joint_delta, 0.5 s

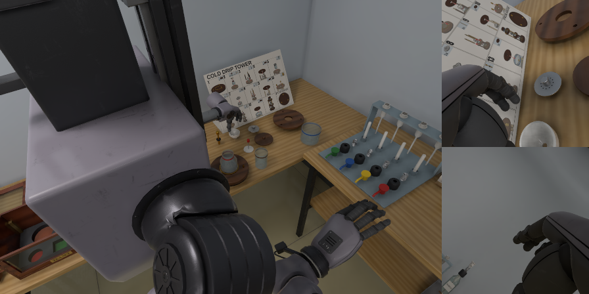R joints -35 12 138 146 8 -149, 399 -185 339, 87 -8 -49, 50 20 84, 96, tips 15 -12 123, 26 105 124, 5 106 125, -16 106 122, -40 102 103. L joints 12 31 60 18 -41 22, 497 589 87, 0 0 -100, -87 -50 0, 76, tips 15 -2 124, 25 -92 125, 5 -92 125, -11 -40 66, -27 -38 59. Torso joints 548. Base. Camera 17 -338 925, 28 67 -69, 88 -47 -10

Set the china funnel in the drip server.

R500501501498501503500 L513486456492531491494t500496500i500502500m500503500r500500500l500500500 B500500500
